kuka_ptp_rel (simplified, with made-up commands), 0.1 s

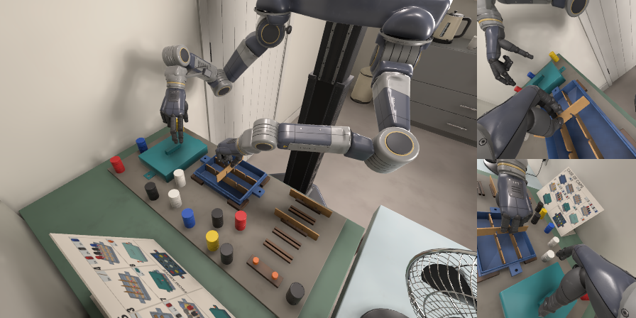R joints 57 44 -46 98 55 -92 -25, 497 -277 171, 0 -1 -100, 82 58 0, 96, tips 15 -12 123, 23 106 124, 6 106 125, -10 40 66, -21 39 59. L joints 17 66 -86 77 91 -54 -43, 461 -88 94, 3 -8 -100, 5 100 -8, 0, tips 15 -39 124, 23 -52 125, 5 -51 126, -10 -43 56, -21 -39 53. Torso joints 599. Base. Camera 888 269 656, -57 -43 -70, -62 79 2

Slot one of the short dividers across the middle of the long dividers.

L: PTP_REL {A1 -0.04, A2 -0.55, A3 -0.20, A4 -0.26, A5 -0.28, A6 0.34, A7 -0.33}
